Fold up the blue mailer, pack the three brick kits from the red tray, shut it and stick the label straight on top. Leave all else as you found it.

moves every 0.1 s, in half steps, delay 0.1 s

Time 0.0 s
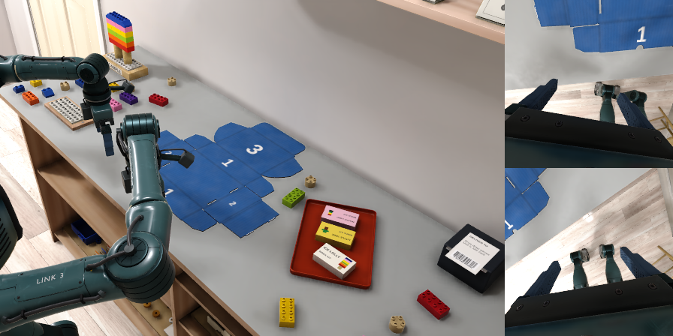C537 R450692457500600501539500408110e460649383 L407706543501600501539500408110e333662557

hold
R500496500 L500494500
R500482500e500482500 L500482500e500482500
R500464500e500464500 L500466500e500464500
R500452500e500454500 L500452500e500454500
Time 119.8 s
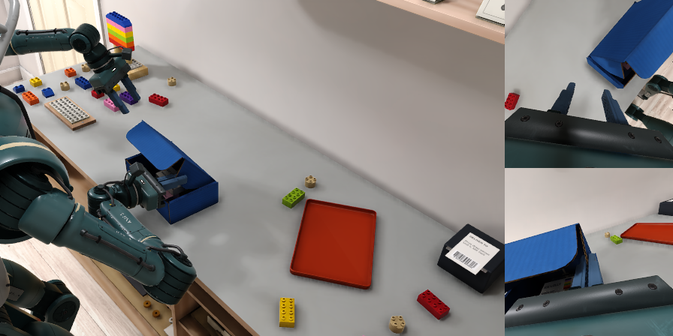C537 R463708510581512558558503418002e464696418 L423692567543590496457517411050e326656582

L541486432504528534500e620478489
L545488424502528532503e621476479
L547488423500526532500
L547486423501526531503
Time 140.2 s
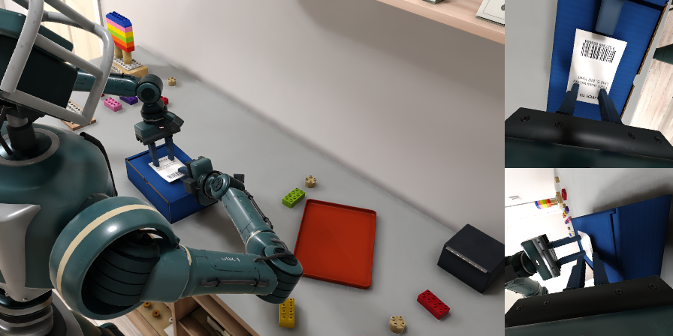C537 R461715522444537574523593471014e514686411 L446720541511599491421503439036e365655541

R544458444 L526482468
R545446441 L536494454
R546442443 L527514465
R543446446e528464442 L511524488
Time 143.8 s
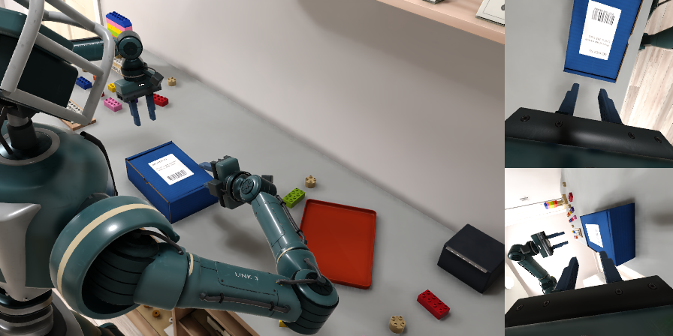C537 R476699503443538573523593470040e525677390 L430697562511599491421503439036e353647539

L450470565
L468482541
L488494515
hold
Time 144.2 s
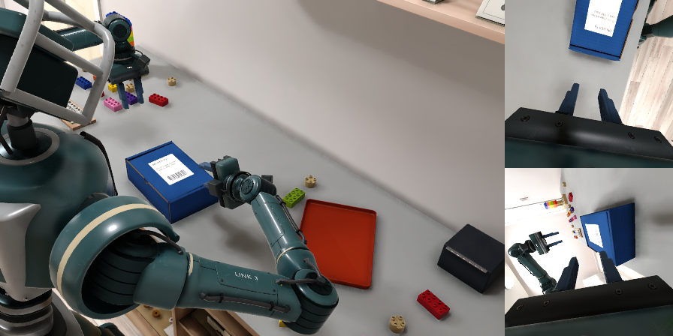C537 R476699503443538573523593470040e525677390 L423693571511599491421503439036e352646538

hold
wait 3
R499500498
hold
hold
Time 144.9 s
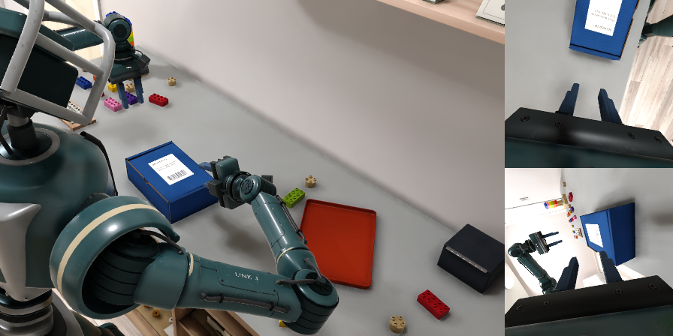C537 R476699503443538573523593470040e525677389 L423693571511599491421503439036e352646538

hold
hold
hold
hold
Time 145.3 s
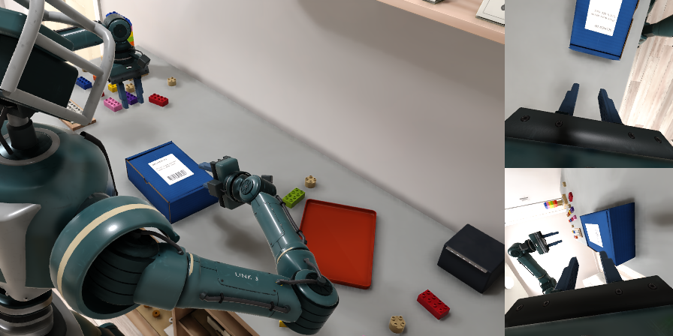C537 R476699503443538573523593470040e525677389 L423693571511599491421503439036e352646538

hold
hold
hold
hold
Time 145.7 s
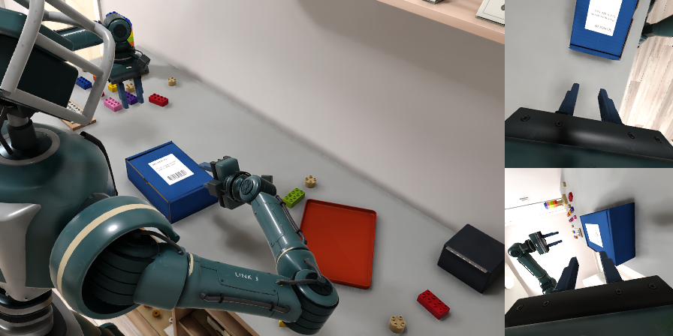C537 R476699503443538573523593470040e525677389 L423693571511599491421503439036e352646538

done
